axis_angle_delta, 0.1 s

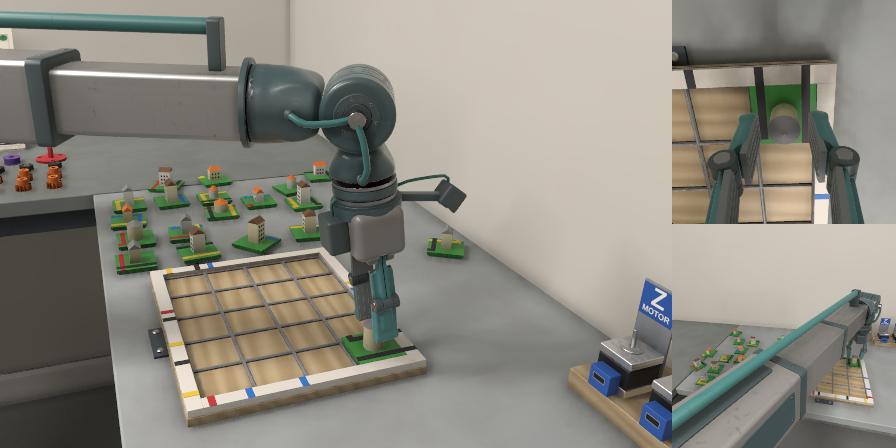R 780 -312 56, 12 0 -99, 1 -100 0, 36. Base. Camera 522 -851 404, 34 86 -38, 93 -35 2

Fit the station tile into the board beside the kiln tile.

position: 0.4 1.9 2.9
base: 0.0 0.0 0.0
